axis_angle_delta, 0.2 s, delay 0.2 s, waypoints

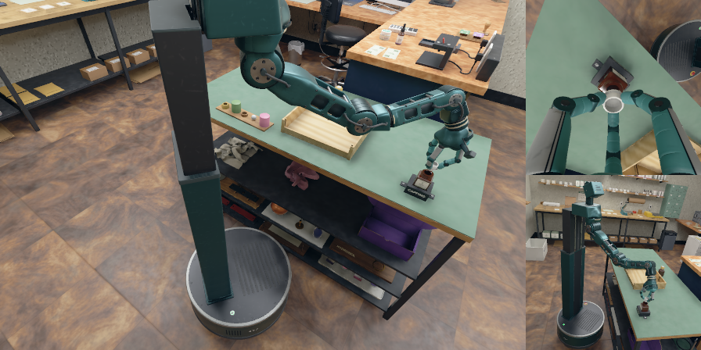R 668 -162 139, -3 3 -100, -73 69 4, 25, tips 0 -21 152, 18 11 152, -18 10 152. Base. Camera -137 -664 764, 24 67 -70, 95 -30 4

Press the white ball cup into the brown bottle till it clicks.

position: -0.1 -0.1 -2.1; rotation: -0.80 -0.13 0.58 0.1; gripper: 1.1; thumb: 0.1 2.1 -1.1; index: -2.6 -1.7 -1.7; middle: 2.7 -1.5 -1.7
base: 0.0 0.0 0.0
